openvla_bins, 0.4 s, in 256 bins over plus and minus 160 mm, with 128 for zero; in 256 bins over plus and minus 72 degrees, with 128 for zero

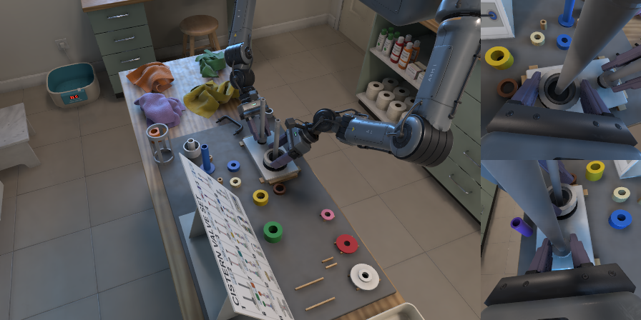R 76 -87 1249, 33 94 5, -90 33 -29, 35. L 113 -16 1176, -71 49 50, -1 -73 69, 73. Base. Camera 1697, -2 -68 -73

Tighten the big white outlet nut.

127 128 128 130 178 181 70 129 127 129 130 178 181 178 128 128 128
